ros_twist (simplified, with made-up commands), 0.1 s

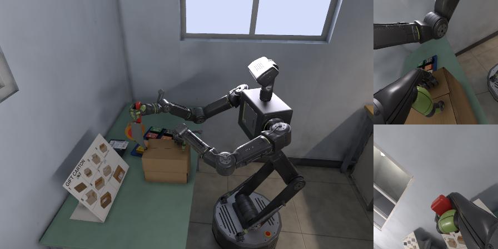R 740 -92 462, 56 83 3, 82 -56 13, 0, tips 17 61 99, 20 37 74, 5 33 73, -9 28 72, -20 29 72. L 471 -70 207, 0 -1 -100, 13 99 -1, 44, tips 15 -19 124, 21 -76 125, 4 -79 125, -13 -80 122, -28 -82 109. Base. Camera 712 1085 1177, -19 -80 -57, -97 23 -1

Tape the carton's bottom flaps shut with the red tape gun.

right_twist: {linear: {x: -0.080, y: 0.035, z: -0.009}, angular: {x: 0.00, y: -0.18, z: 0.01}}
right_gripper: {position: 0.000}
right_thumb: {thumb_x: 0.000, thumb_y: 0.000, thumb_z: 0.000}
right_index: {index_x: 0.000, index_y: 0.000, index_z: 0.000}
right_middle: {middle_x: 0.000, middle_y: 0.000, middle_z: 0.000}
right_ring: {ring_x: 0.000, ring_y: 0.000, ring_z: 0.000}
right_little: {little_x: 0.000, little_y: 0.000, little_z: 0.000}
left_twist: {linear: {x: 0.000, y: 0.000, z: 0.000}, angular: {x: 0.00, y: 0.00, z: 0.00}}
left_gripper: {position: 0.048}
left_thumb: {thumb_x: 0.000, thumb_y: 0.000, thumb_z: 0.000}
left_index: {index_x: 0.000, index_y: 0.000, index_z: 0.000}
left_middle: {middle_x: 0.000, middle_y: 0.000, middle_z: 0.000}
left_ring: {ring_x: 0.000, ring_y: 0.000, ring_z: 0.000}
left_little: {little_x: 0.000, little_y: 0.000, little_z: 0.000}
cmd_vel: {linear: {x: 0.000, y: 0.000}, angular: {z: 0.00}}
